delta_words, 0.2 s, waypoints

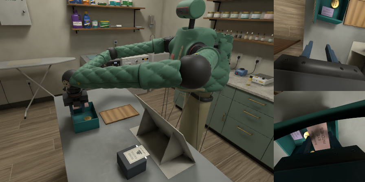R -401 601 987, 0 100 0, -41 0 91, 56. L -299 464 688, -10 97 22, 91 0 42, 43. Base. Camera 715, 1 44 90, 100 -3 0

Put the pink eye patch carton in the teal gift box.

R left 1 down 73 near 1 tipaway 0 close 10 L left 1 down 1 B500500500
